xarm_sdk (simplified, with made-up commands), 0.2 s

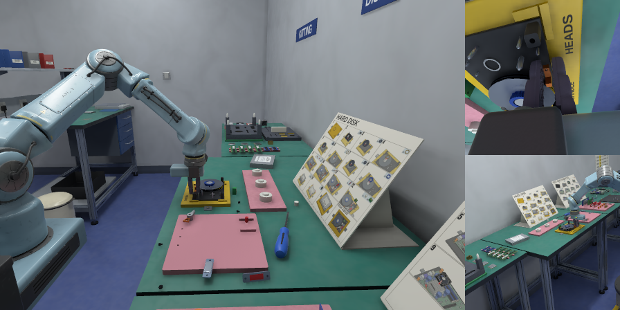R 332 -403 849, 0 0 -100, 1 100 0, 11. Base. Camera -508 -496 1219, 96 -3 -29, -3 -100 0
arm.set_servo_cartesian([332.0, -403.3, 849.4, -179.7, 0.1, 179.3])
arm.set_gripper_position(130)
base.move(0.0, 0.0, 0.0)

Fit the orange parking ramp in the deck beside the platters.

arm.set_servo_cartesian([331.6, -403.5, 854.3, -179.7, 0.1, 179.3])
arm.set_gripper_position(239)
